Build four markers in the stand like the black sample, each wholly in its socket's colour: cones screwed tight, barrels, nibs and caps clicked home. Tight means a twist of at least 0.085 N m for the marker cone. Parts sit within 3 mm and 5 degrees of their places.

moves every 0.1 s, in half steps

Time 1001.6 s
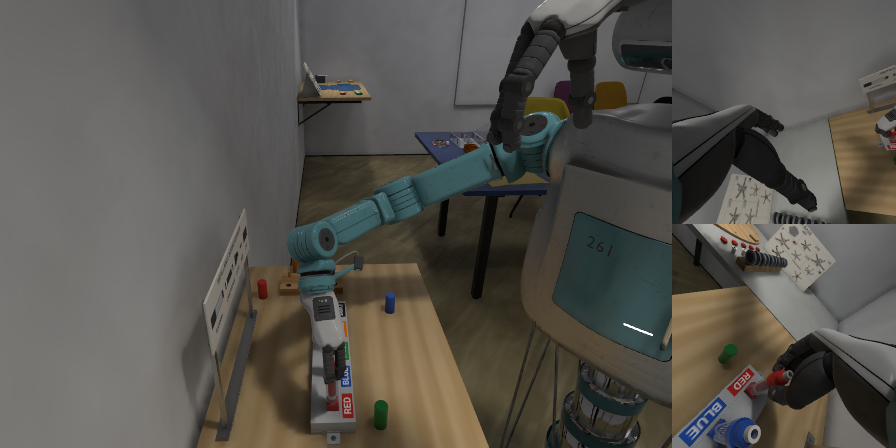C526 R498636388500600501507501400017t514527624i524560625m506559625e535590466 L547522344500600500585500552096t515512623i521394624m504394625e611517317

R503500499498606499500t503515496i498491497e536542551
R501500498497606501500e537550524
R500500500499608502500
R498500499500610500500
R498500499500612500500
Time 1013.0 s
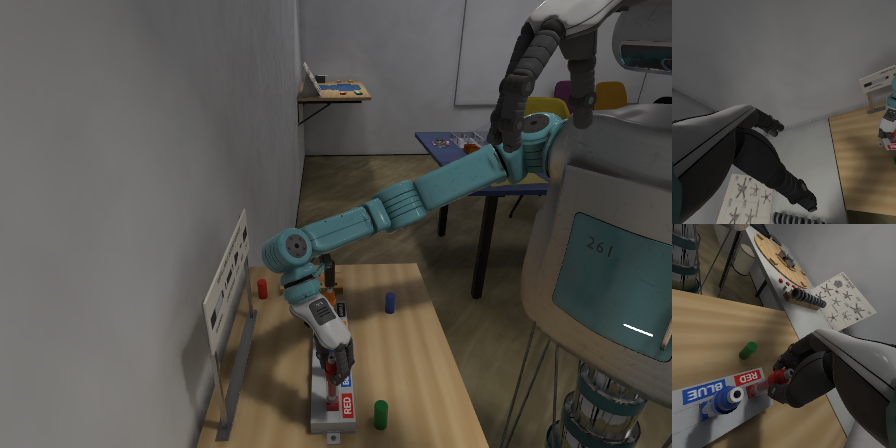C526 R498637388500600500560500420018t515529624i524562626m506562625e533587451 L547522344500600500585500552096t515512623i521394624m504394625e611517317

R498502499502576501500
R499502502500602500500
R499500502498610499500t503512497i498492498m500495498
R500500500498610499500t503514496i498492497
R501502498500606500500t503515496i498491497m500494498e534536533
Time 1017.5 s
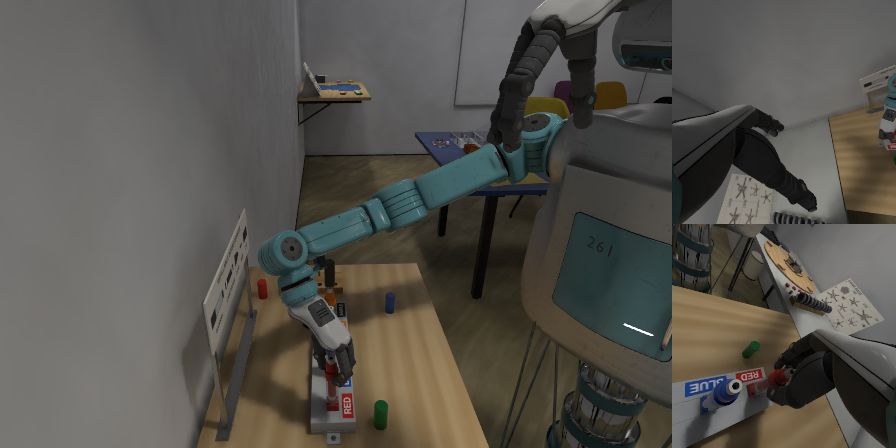C526 R498637388499600501567501426024t515527624i524565626m507567625e532585448 L547521344500600500585500552096t515512623i521394624m504394625e611517317

R500500500500506500500t500505500i500493500m500495500
R500500500500506500500i500498499m500495500
R500500500500506500500t500499500i500499499m500495500
R500502500500506500500t500503499i499495499m500499500
R500500500500506500500t501509497i499492498m499497498
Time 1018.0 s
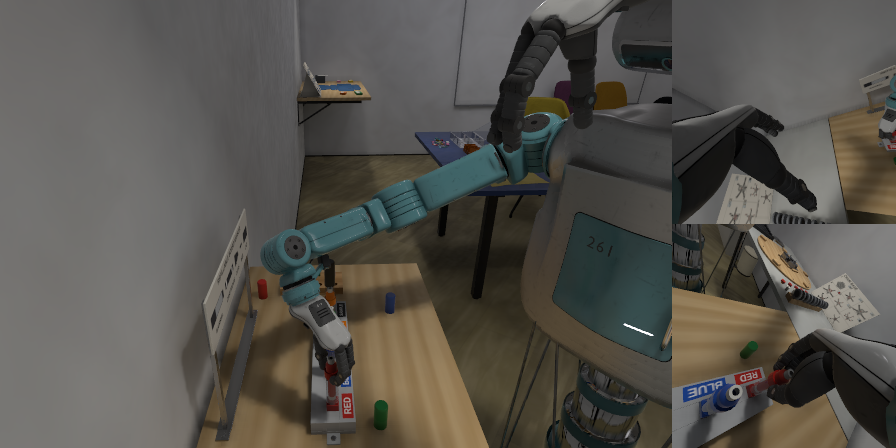C526 R498637388499600501563501423020t515528625i524562626m507563626e533587450 L547521344500600500585500552096t515512623i521394624m504394625e611517317

R499500502500512500500t501513497i499491498m499497498
R497502501500548500500i499493498
R498502499500586500500m500496498
R499500502500604500500t503511497i498492498
R500500500500606500500t503513496i498491497m500495498
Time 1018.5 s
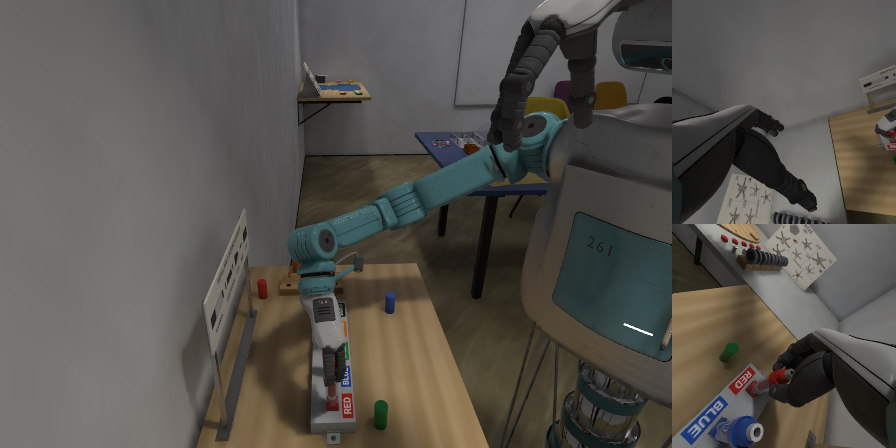C526 R497637389500600502516502401018t514530624i525562626m506562625e536593465 L547521344500600500585500552096t515512623i521394624m504394625e611517317

R501500498498606499500t504515496i498490497m500494498
R501500498497606501500e533538529
R500500500498608499500
R499500502500610500500
R499500502500612500500
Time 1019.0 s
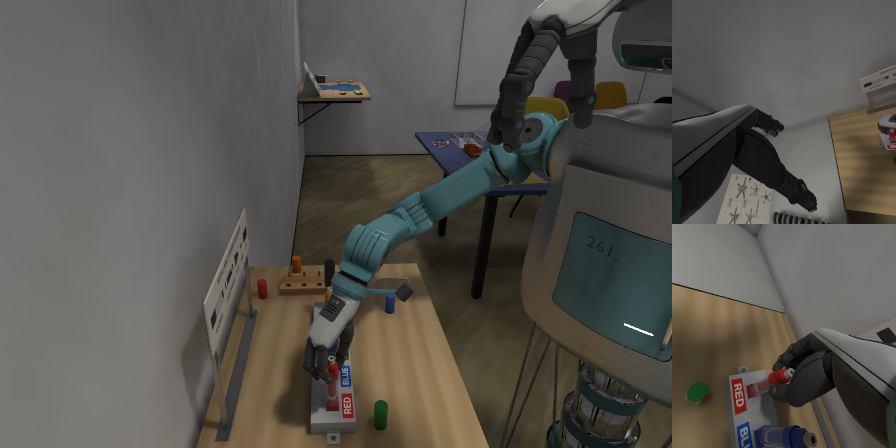C526 R498637389501600501421501439017t514530624i525561626m506562625e544602470 L547521344500600500585500552096t515512623i521394624m504394625e611517317

R499500502500612500500
R499500502500612500500
R499500502502612501500
R499500502502612501500
R502500501502610501500
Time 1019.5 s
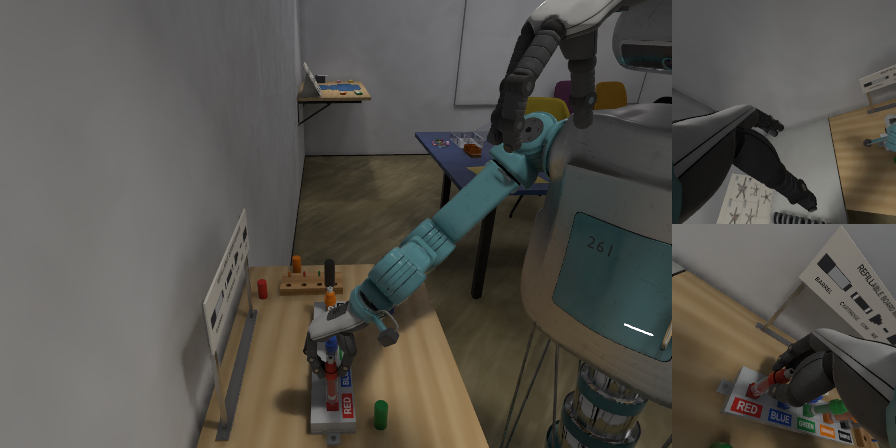C526 R498637389501600499406501535017t514530624i525561626m506562625e549609449 L547521344500600500585500552096t515512623i521394624m504394625e611517317

R504500501502576501500
R502500501502532501500
hold
hold
R500500500501496498500t504513496i498492497m500496498
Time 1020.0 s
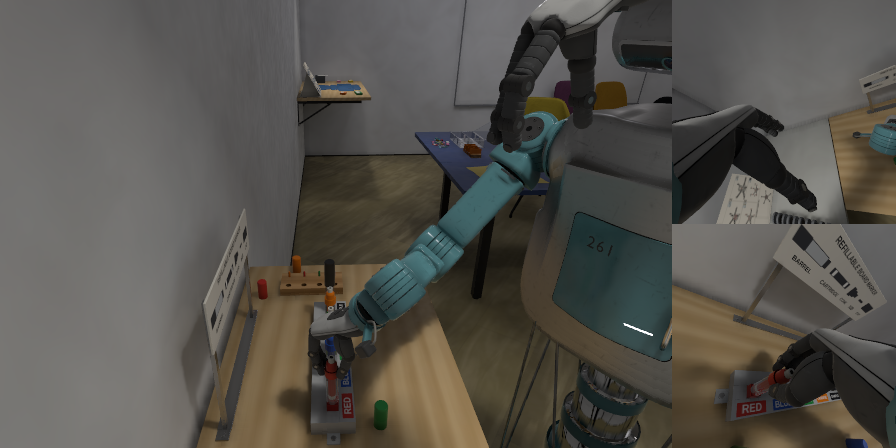C526 R498637389501600499417501556017t514530624i525561626m506562625e550608439 L547521344500600500585500552096t515512623i521394624m504394625e611517317

R500500500501494498500t501505499i499497499m500498499
R498500499500486500500t500499500i500501500m500501500
R498500499500472500500t500499500i500501500m500501500
R498500499500438500500t500499500i500502500m500502500e487502563
R496500499500408500500t500498500i500502500m500503500
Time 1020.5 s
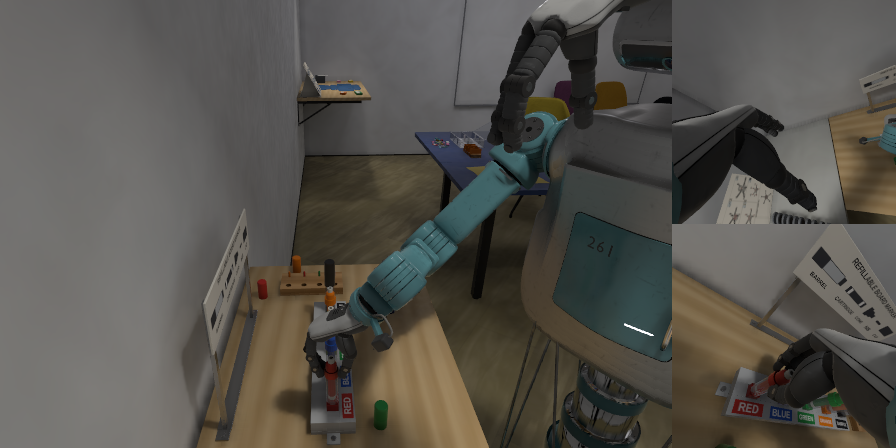C526 R497637389501600500403501525022t515527625i525563626m506564625e549609445 L547522344500600500585500552096t515512623i521394624m504394625e611517317

R497500501500394500500t500496500i500505500m500505500
R500502500500390500500t500494499i500508499m500506500
R501500498498388499500t500494499m500505500
R501500498498388499500t501498500i499504500
R501498498498390499500t501501500i499501500
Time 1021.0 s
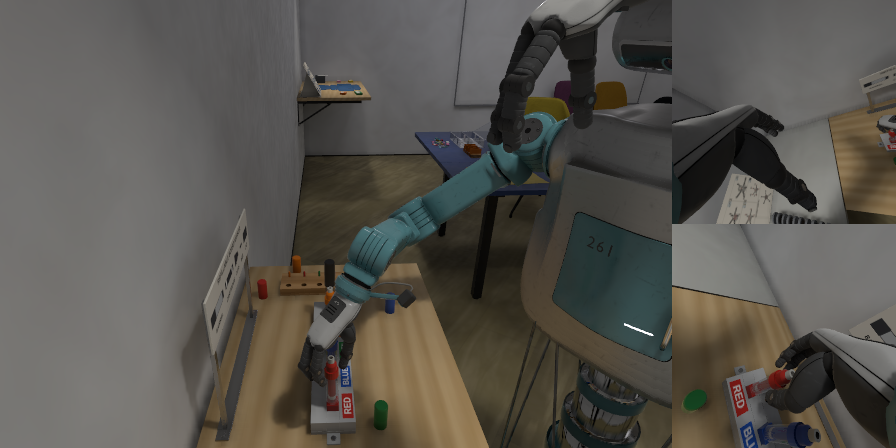C526 R497638389501600502426502432035t515521624i524571625m506570625e545604468 L547521344500600500585500552096t515512623i521394624m504394625e611517317

R498498499498390499500
R498498499498390499500
R498498499498390499500
R499498497499390497500
R501500496500390500500
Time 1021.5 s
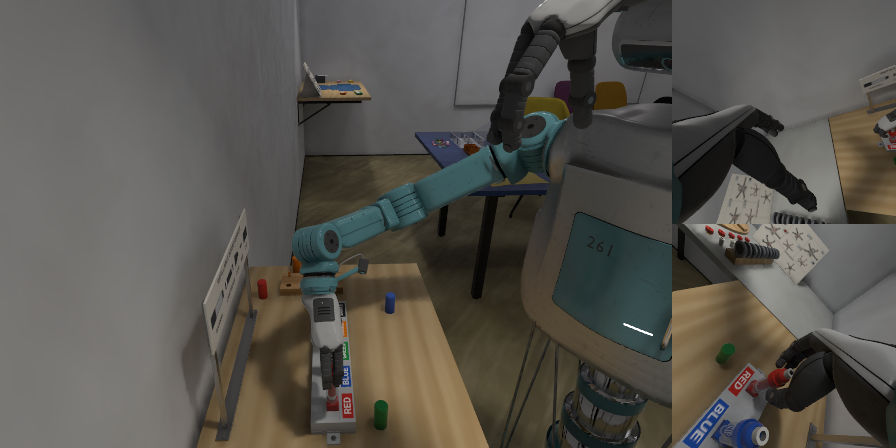C526 R497638389500600501517501401033t515523624i524571625m506571625e537594466 L547521344500600500585500552096t515512623i521394624m504394625e611517317

R503498497500390500500
R503498499500396500500
R502498501498434499500
R502500501500474500500
hold
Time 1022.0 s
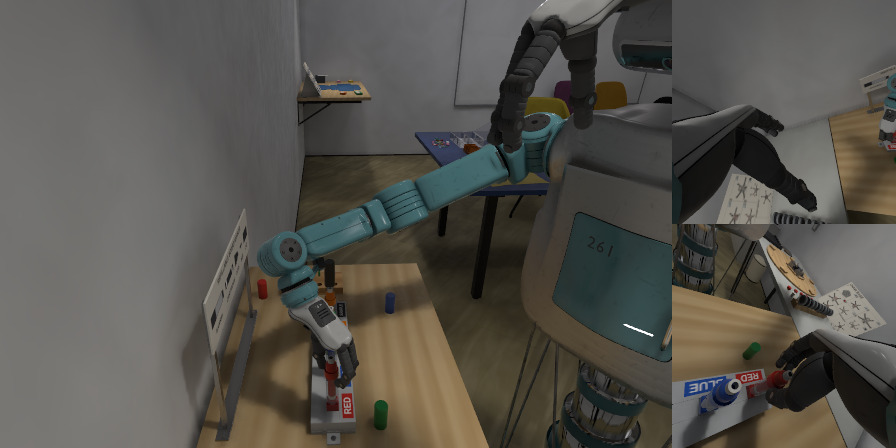C526 R498637388500600500570500428033t515523624i524571625m506571625e533586447 L547521344500600500585500552096t515512623i521394624m504394625e611517317

hold
R496500501500504500500t500502500i500498500m500498500
R496500501500506500500t500504500i500496500m500496500
R497500501500506500500i500496500m500496500
R499500502500506500500t500503500i500496500m500496500
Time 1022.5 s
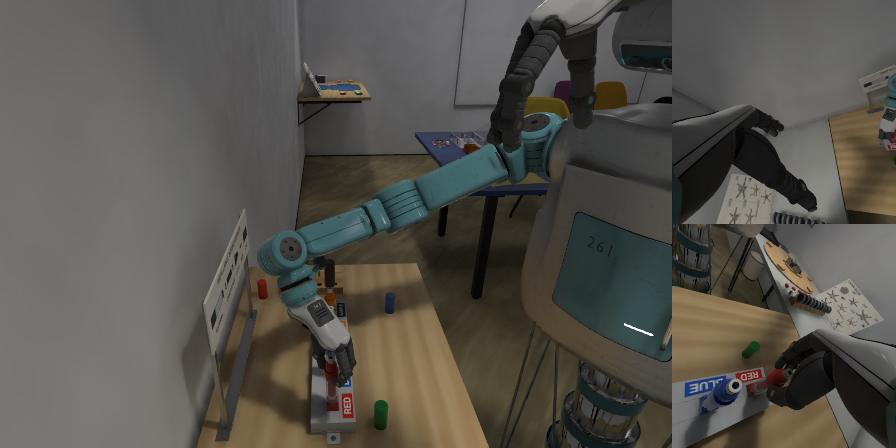C526 R497637388500600500567500426026t515526624i524567625m506567625e533586447 L547521344500600500585500552096t515512623i521394624m504394625e611517317

R499502502500506500500t500503500i500496500m500496500
R500502500500506500500t500503500i500496500m500496500
R500500500500506500500t500503500i500496500m500496500
R500500500500506500500t500499500i500495500m500496500
R500500500500506500500i500501500m500495500
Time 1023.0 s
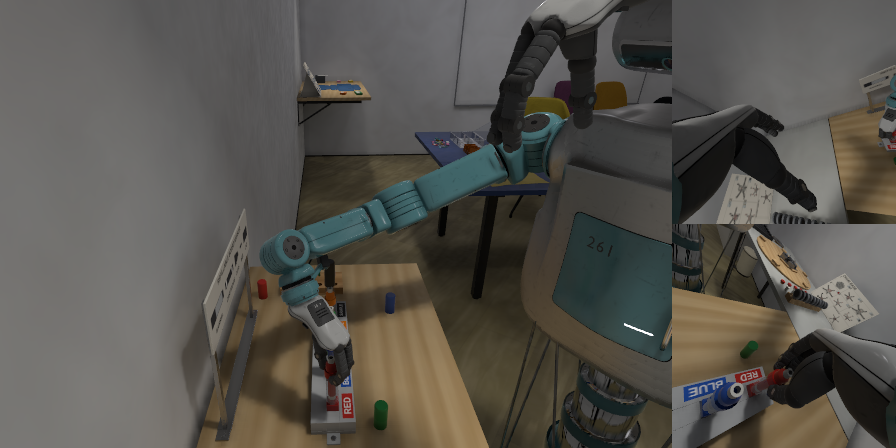C526 R497637388500600500563500422021t515527624i524563626m506562625e533587449 L547521344500600500585500552096t515512623i521394624m504394625e611517317

R500500500500512500500t500504499i500498499m500499499
R497502501502546501500t501514497i499495498m500497498
R497502501502582501500t501517496i499493498m500496497
R499500502499600502500t502515496i499493498m500495498
R500500500497604501500t503515495i498491497m499494497
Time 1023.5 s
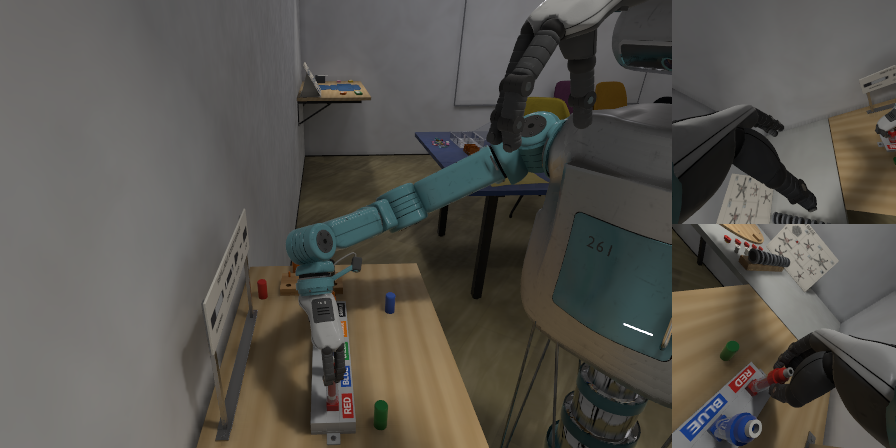C526 R497638389499600502508502400017t514531624i524563625m507561624e536593464 L547521345500600500585500552096t515512623i521394624m504394625e611517317

R500500500498604499500t503517495i498490497m499493497
R501500498498604499500i498489497
R501500498498604499500t503518494i498488496m500492497
R500500500498604499500
R500500500498606499500
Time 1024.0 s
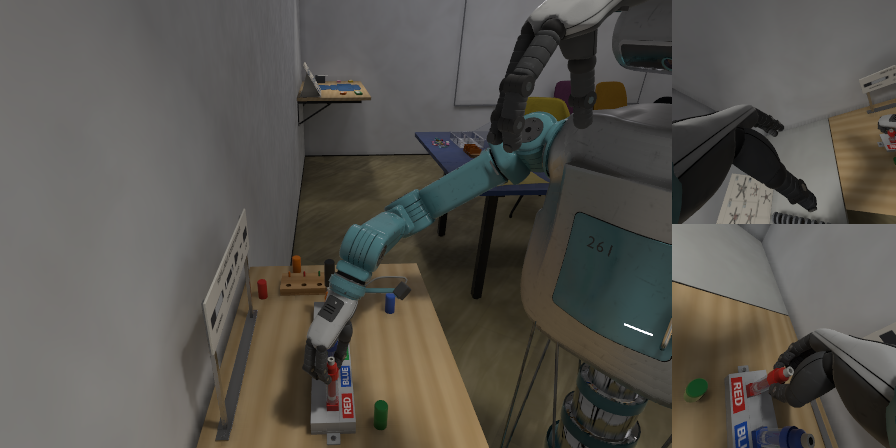C526 R497638389501600501424501435016t514531624i524563625m506560624e543600472 L547521344500600500585500552096t515512623i521394624m504394625e611517317

R500500500500604500500
R500498500500594500500
R500498500502582501500
R499500502502574501500
R499500502502568501500t507519494
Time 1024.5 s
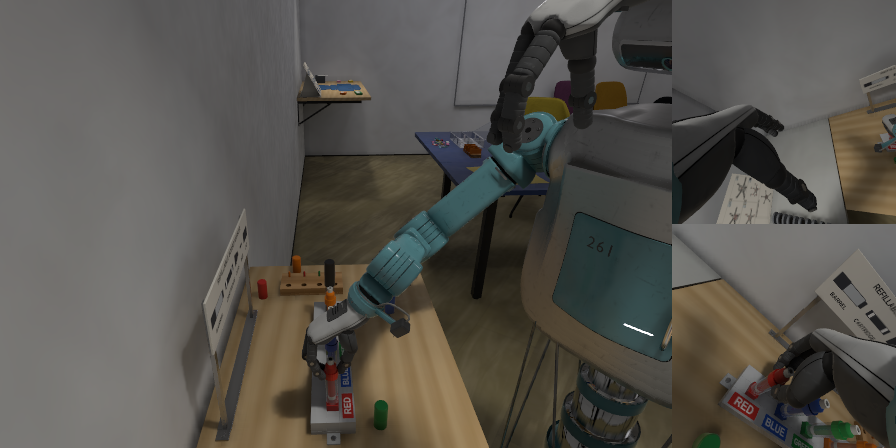C526 R497638389501600500400501506016t511531623i524562625m506561625e547608456 L547521344500600500585500552096t515512623i521394624m504394625e611517317

R500498500502544501500
Rt510519494i498490497
hold
hold
R499500502500514500500e497496491
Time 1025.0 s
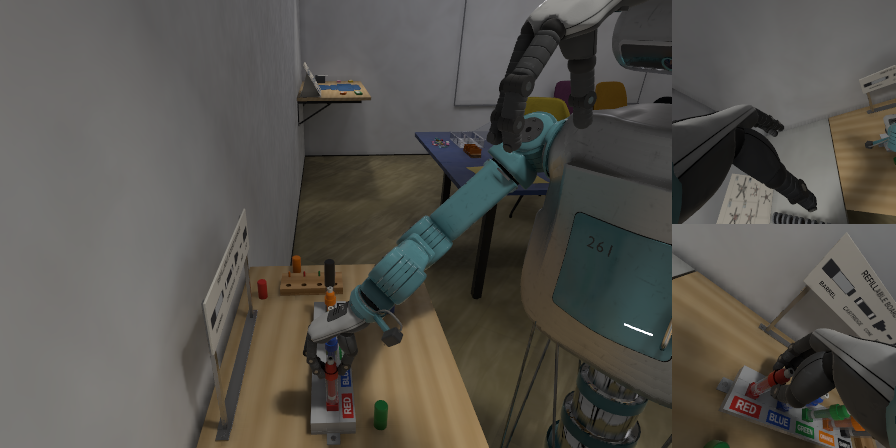C526 R498638389501600500402501520016t511530624i524561625m507561625e548608450 L547521344500600500585500552096t515512623i521394624m504394625e611517317

R499500502500526500500t511520494
R500500500500520500500
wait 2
R500500500500502500500
Rt513520493m499490496
Rt507510497i498495498m499495498
Rt499500500i500499500m500499500
R497502501t500499500i500501500m500501500
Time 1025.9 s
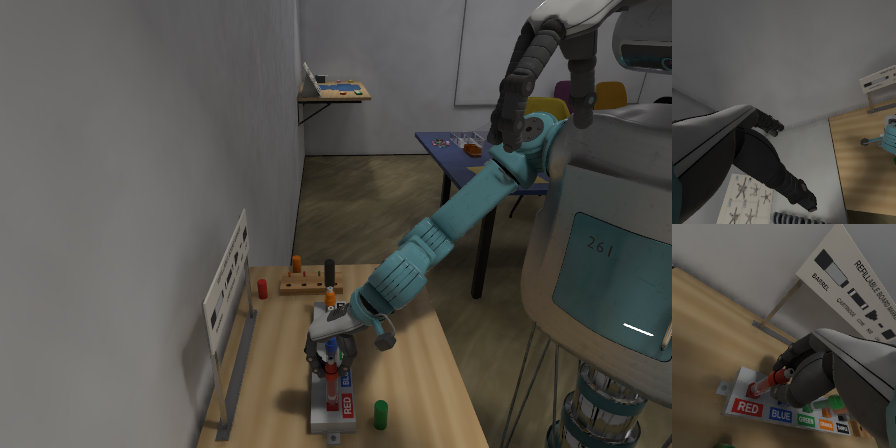C526 R498638389501600500405501531017t512530624i524561625m506562625e548608447 L547521344500600500585500552096t515512623i521394624m504394625e611517317

R499500502t500499500i500502500m501502500
R500488500t501499500i500503500m500503500
R500468500t501498500i500503500m500503500
R500454500t503492500i500509500m500509500
R500452500t504492500i499509500m500509500
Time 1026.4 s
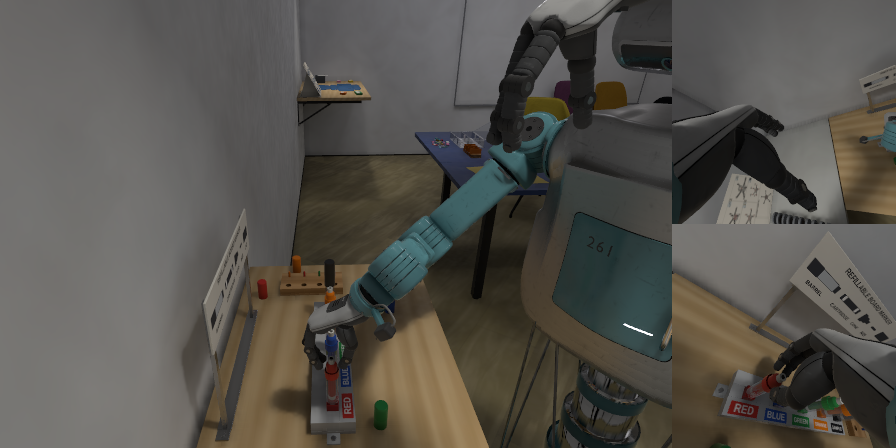C526 R497632389501600500405501531026t511525624i525566625m506566625e546606447 L547522344500600500585500552096t515512623i521394624m504394625e611517317

R500462500t503495500
hold
R500496500t501500500
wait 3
Rt500499501i500502501m500499500
Rt500493502i498510502m499492496
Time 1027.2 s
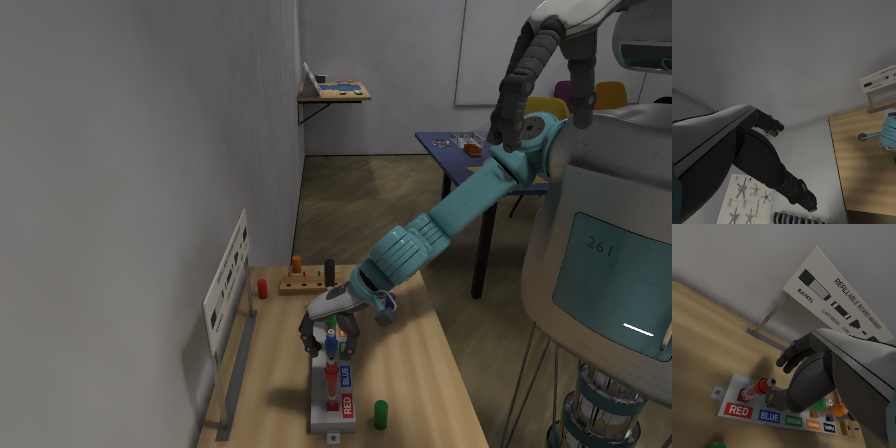C526 R497627389501600500405501531039t515520624i524573625m507573625e545605446 L547522344500600500585500552096t515512623i521394624m504394625e611517317

Rt500481502i495521502m498478480
Rt501473499i494526499m499472460
Rt501475497i494522496m501480455
Ri496512496m501492470
Rm501498490
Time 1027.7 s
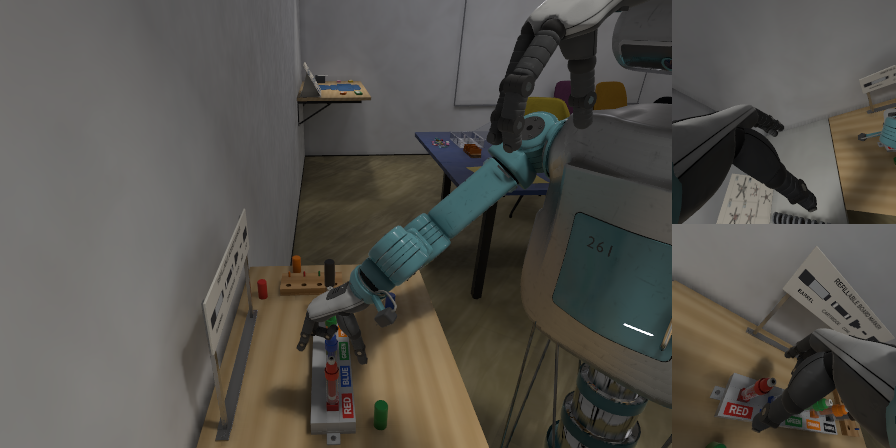C526 R497627389501600500405501531068t515489623i516601625m506544577e545605446 L547521344500600500585500552096t515512623i521394624m504394625e611517317

Rm500500496
Rm500500498
Rt499502501i499500500
R499490510500498500500t499511501i499495500
R501476525t500516501i500490500
R500466552500496500500t500512501i500490500e478482556
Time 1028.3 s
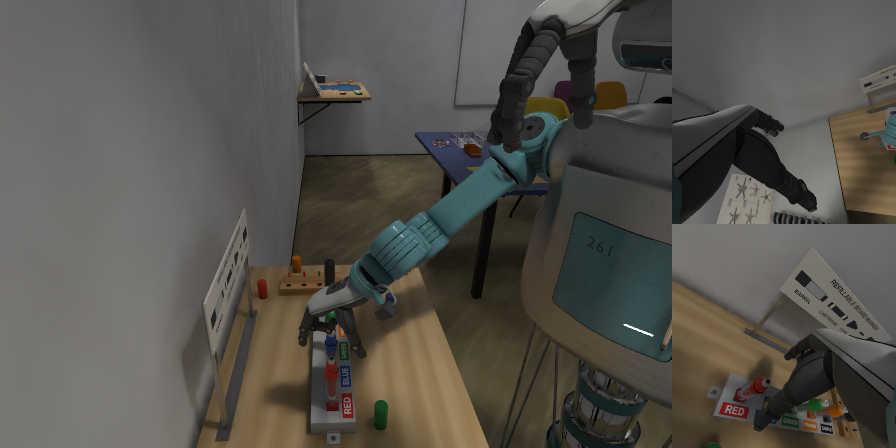C526 R497625391501600500405501530059t515496625i515595626m506544575e544604448 L547522344500600500585500552096t515512623i521394624m504394625e611517317

R501464578500494500500t501507499i500490499e468464595
R499468596500494500500t500504499i500489500e478466611
R501474605501492498500t500508499i500488500e498478608
R500480607501492498500t500511500i500487500e510484608
R500484607500492500500t500510500i500488500e521478609
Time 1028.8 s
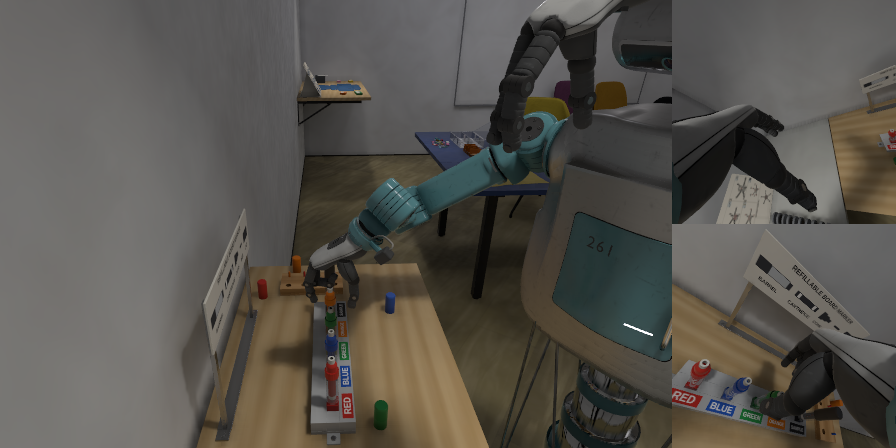C526 R497617416500600500403501524037t515510624i515578625m506544575e541597475 L547522344500600500585500552096t515512623i521394624m504394625e611517317

R500488607500494500500t500510500i500488500
R500490609500494500500t500509500i500488500
R502496609501494498500t500509500i500495500
R502500609501494498500t500510500i500495500
R499502596500494500500t500511500e551408606
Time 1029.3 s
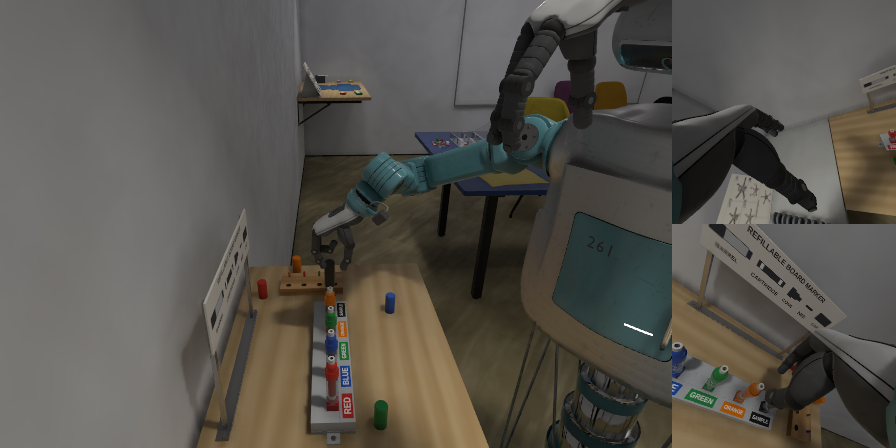C526 R498615445501600500402501518016t515523625i515565626m506544575e552586505 L547522344500600500585500552096t515512623i521394624m504394625e611517317

R500502575500494500500t500504499i500492499m500500499e545418579
R502504561500494500500t500501500i500498500e545468545
R501508563502494501500t500502499i500498499e556526528
R500514582502496501500t501509498i501494498m500500498e574558523
R500520601500496500500t500502500i500502500m500500501
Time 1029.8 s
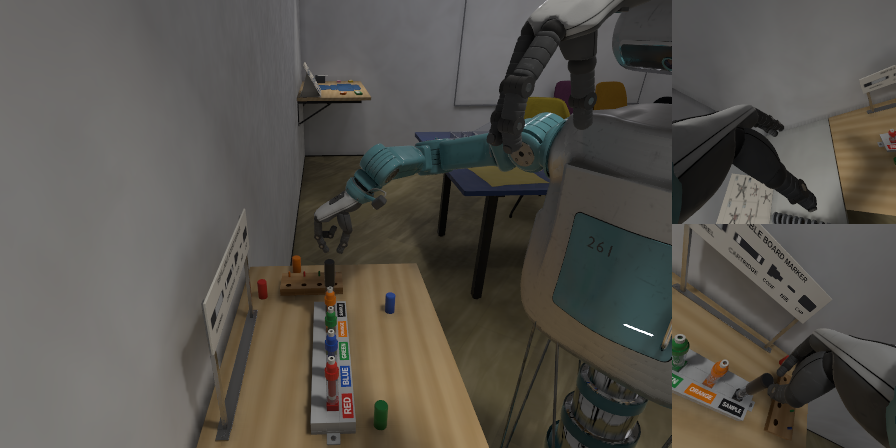C526 R498617464500600499401500512006t515531624i516559625m506544573e567582518 L547522344500600500585500552096t515512623i521394624m504394625e611517317

R502528609500494500500t500501500i500499500m500500501
R500534607502494501500t499498501i499505501
R500544601502494501500
R501554592502492501500
R502568582502492501500
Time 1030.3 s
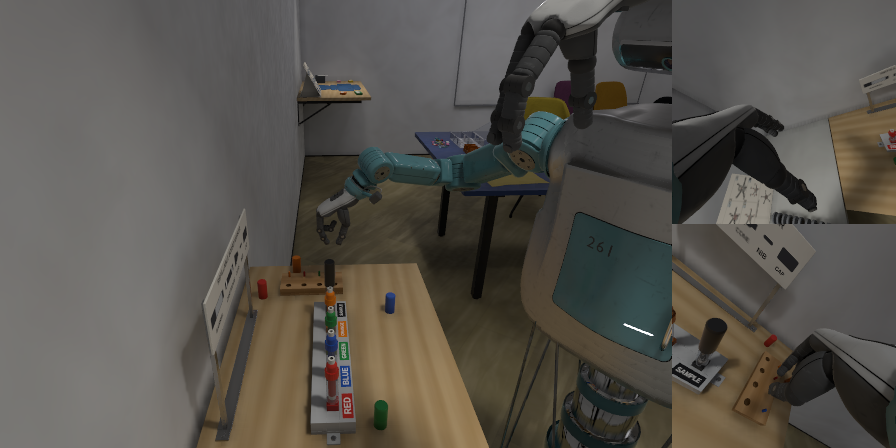C526 R498627491501600499400501506006t515531624i515561625m506544574e587593520 L547522344500600500585500552096t515512623i521394624m504394625e611517317

R501580570502494501500
R500588552502494501500e524512497
R499586535500494500500
R498570518500494500500
R500550506
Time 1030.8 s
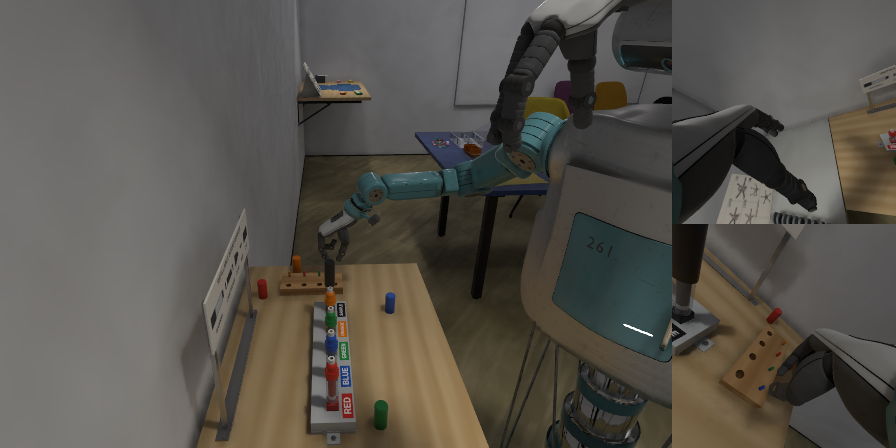C526 R498648504501600500400501500006t515531624i515561625m506544575e593596519 L547522344500600500585500552096t515512623i521394624m504394625e611517317

R502526501
hold
hold
hold
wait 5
R503514499
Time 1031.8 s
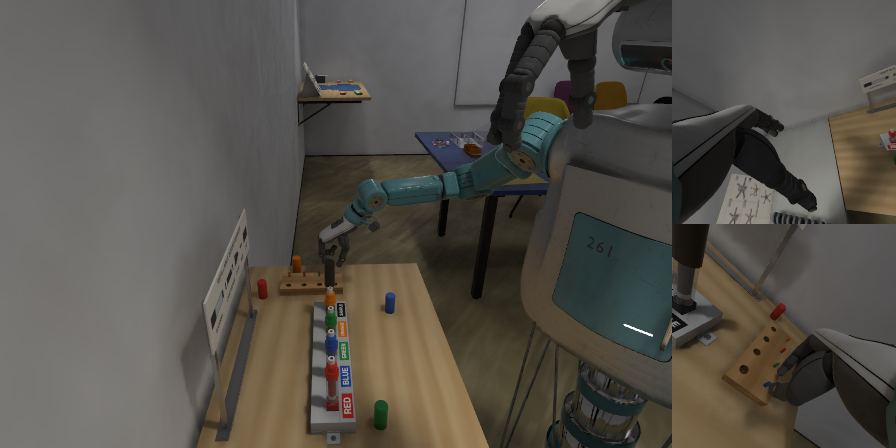C526 R498652504501600500400501500006t515531624i515561625m506544575e593598518 L547522344500600500585500552096t515512623i521394624m504394625e611517317

R503528499
R503530499
R501524498
R500514500
hold
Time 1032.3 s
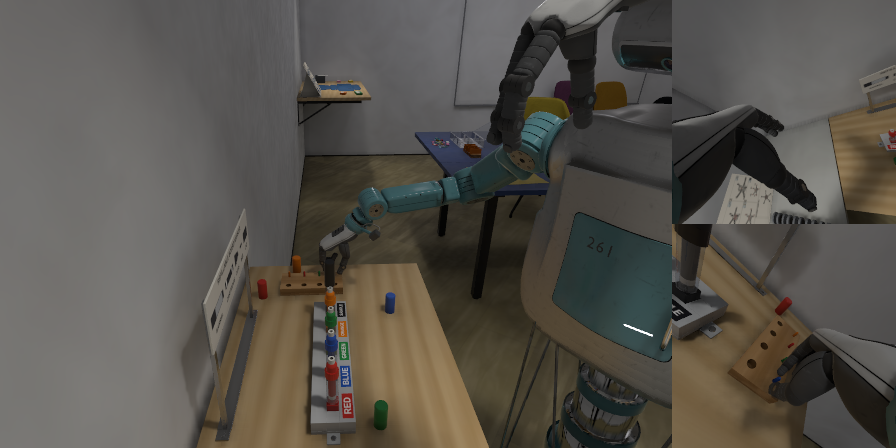C526 R498658503501600500400501500006t515531624i515561625m506544575e593600517 L547522344500600500585500552096t515512623i521394624m504394625e611517317

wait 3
Rt500505500i500497500
hold
Ri500496500
Rt500504500i500496500
Rt500504500i500496500
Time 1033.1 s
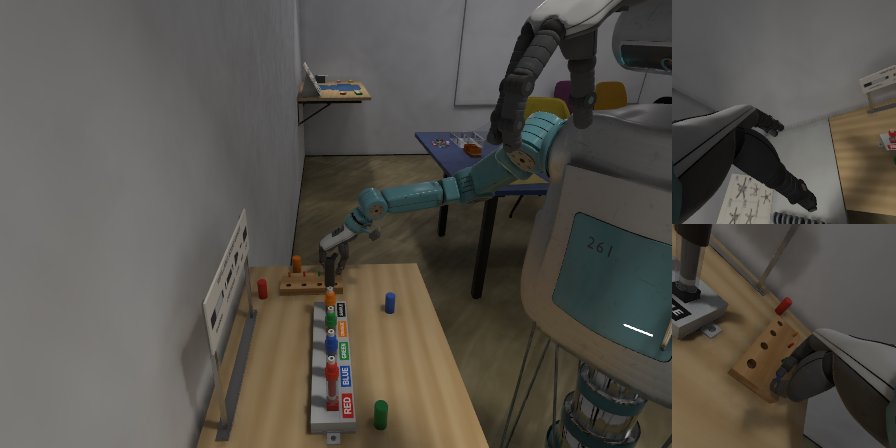C526 R498658503501600500400501500000t515536624i516558625m506544574e593600517 L547521344500600500585500552096t515512623i521394624m504394625e611517317

Rt500504500i500496500
Rt500500499i500499500
Rt501503498i501496498m500500499
Rt501505498i501495498m500500497
Ri501495498
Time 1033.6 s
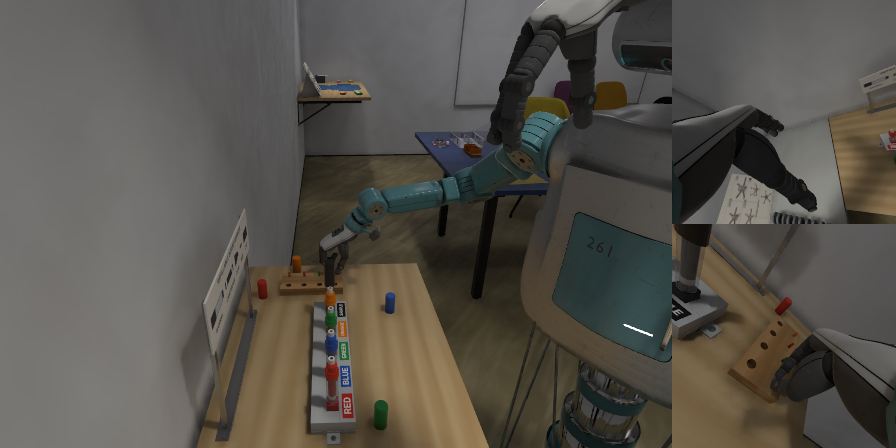C526 R498658503501600500400501500000t515538624i516555625m506544573e593600517 L547522344500600500585500552096t515512623i521394624m504394625e611517317

Rm500500497
Rt500505499m500500497
Rm500500497
Rm500500497
hold
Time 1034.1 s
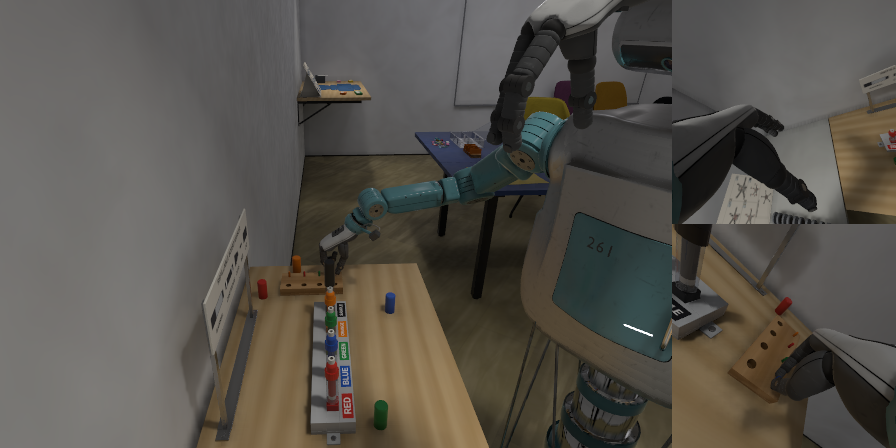C526 R498658503501600500400501500000t515538624i516555625m506544569e593600517 L547522344500600500585500552096t515512623i521394624m504394625e611517317

Rm500500497
hold
R500496500
R500490500
R498480499500498500500
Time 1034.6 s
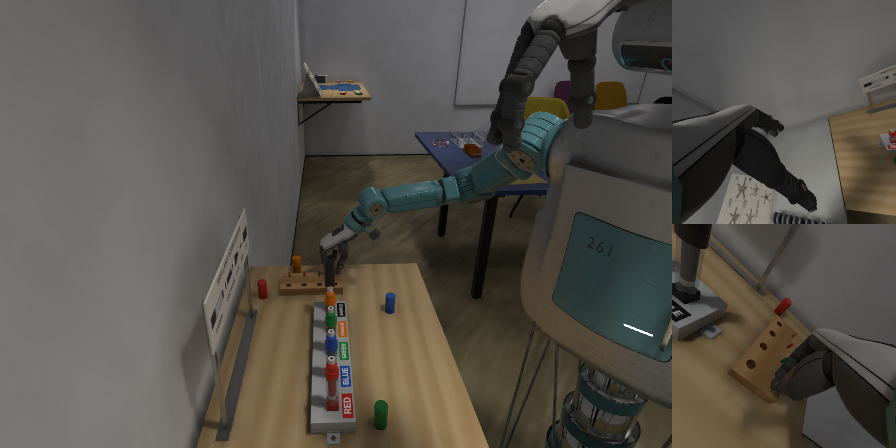C526 R498657503501600500400501500000t515538624i516555625m506544566e593599517 L547522344500600500585500552096t515512623i521394624m504394625e611517317

R498468499
R499448496500492500500
R502424488500486500500
R501408475500480500500
R500404460500478500500
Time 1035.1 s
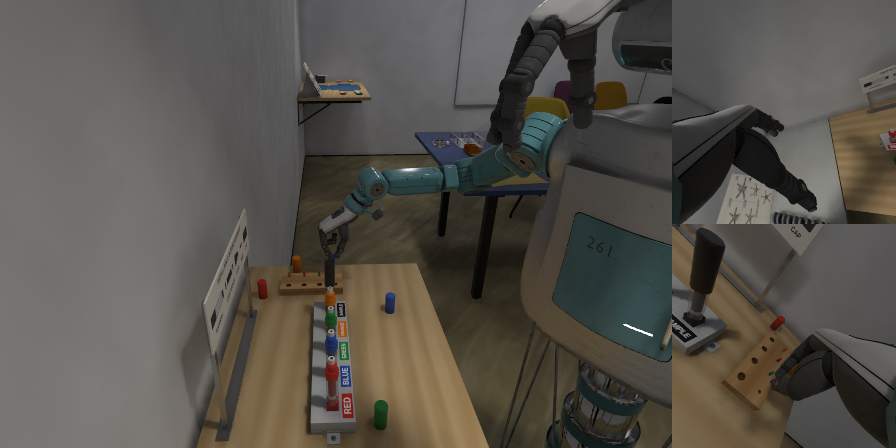C526 R498641501500600500400500490000t515538624i516555625m506544566e593593521 L547521344500600500585500552096t515512623i521394624m504394625e611517317

R498408441500476500500
R498418426500476500500
R498430413500476500500e456466507
R498442405498478499500
R498454399499478497500
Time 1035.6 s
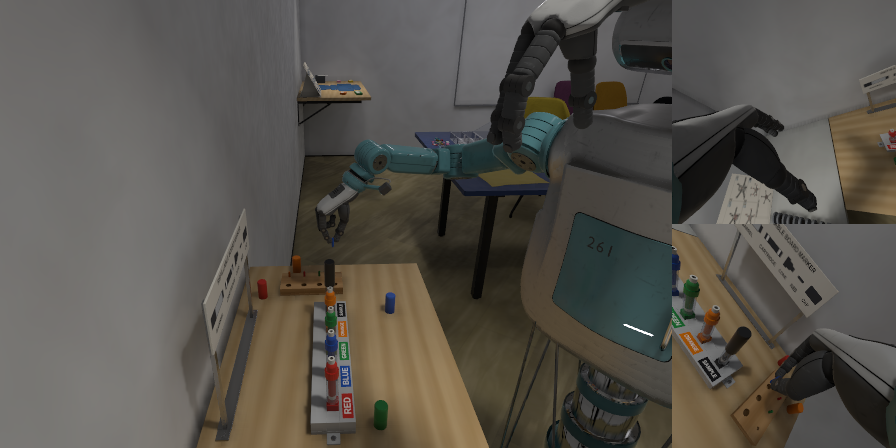C526 R498620481500600500405500469000t515538624i516555625m506544566e583585523 L547521344500600500585500552096t515512623i521394624m504394625e611517317

R497464394498476499500
R498472393500476500500
R498480391500476500500
R497486388498476499500e421410484
R497492388498476499500
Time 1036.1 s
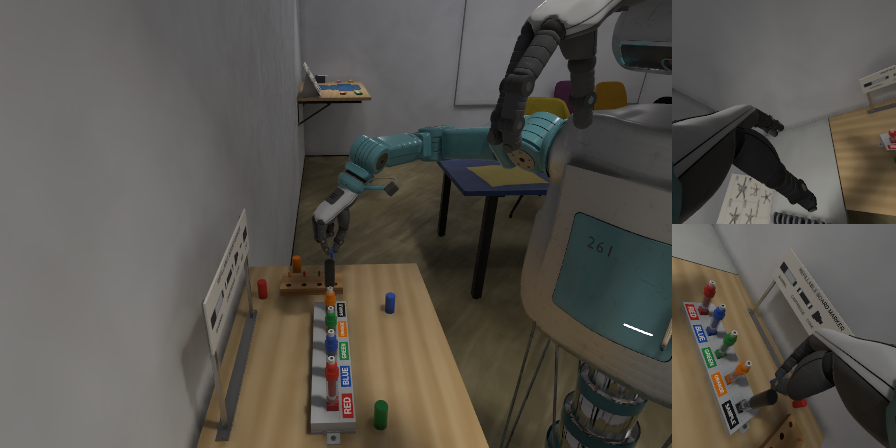C526 R498613452500600501414501449000t515538624i516555625m506544566e564569521 L547521344500600500585500552096t515512623i521394624m504394625e611517317

R499498389497478501500t502505499m500500499
R498502391497478501500
R497510390498476499500e419382404
R498516386498476499500e426426395
R498524391498476499500e437460399
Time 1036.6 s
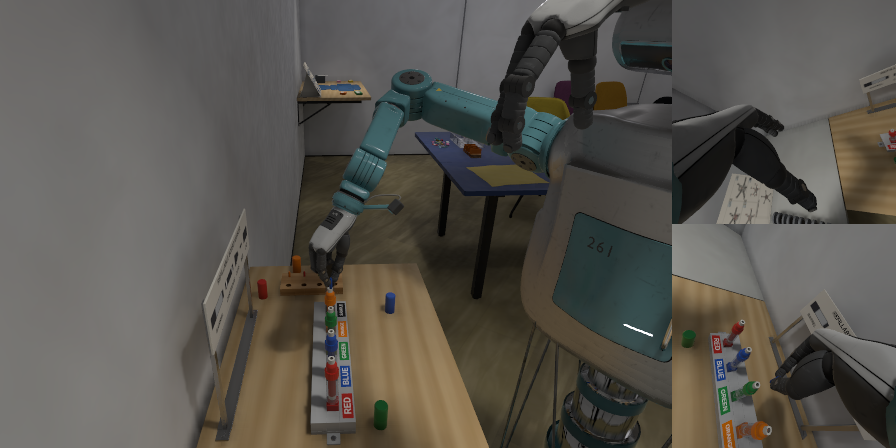C526 R497615423500600501426501433000t516538624i516555625m506544565e542537500 L547522344500600500585500552096t515512623i521394624m504394625e611517317

R499532401497478501500e448482406
R500536427497484501500
R499534456498488499500
R499526483
R499512496497498501500
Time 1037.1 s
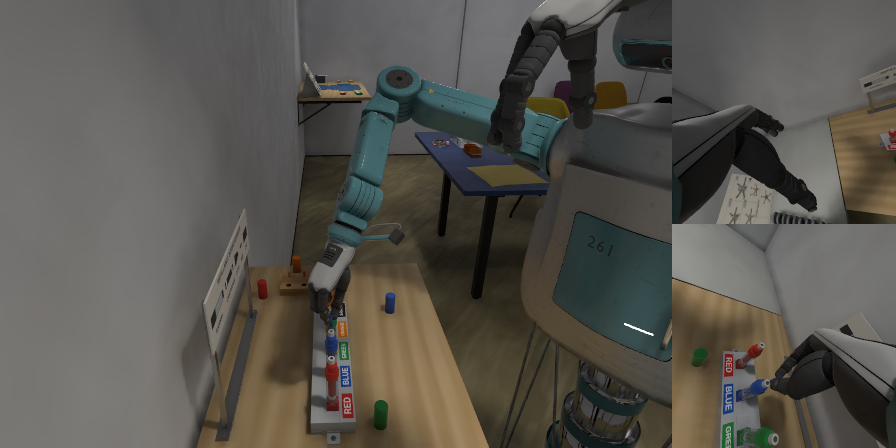C526 R497623407501600501436501423000t516538624i516555625m506544565e533536483 L547522344500600500585500552096t515512623i521394624m504394625e611517317

hold
hold
hold
hold
R500502500
R500506500499500502500
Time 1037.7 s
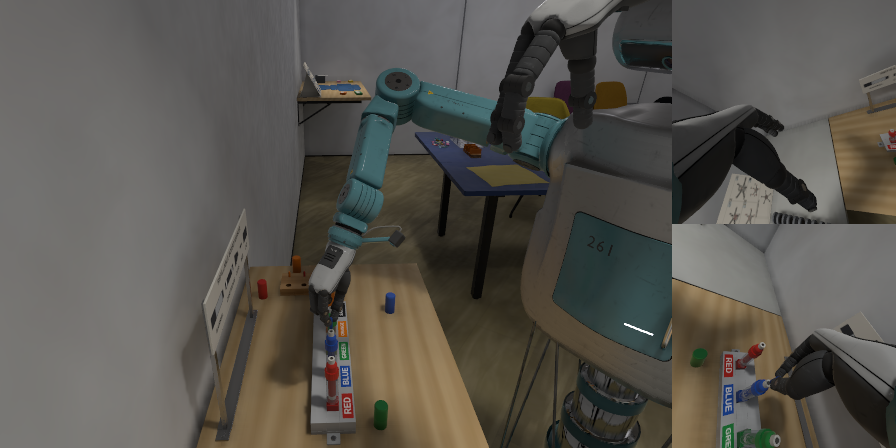C526 R497623407500600500436500423000t516538624i516555625m506544565e533537484 L547521344500600500585500552096t515512623i521394624m504394625e611517317

R500508500
R500510500e498498493
R500512500e497494489
R501510498e497494489
R500506500e498498493
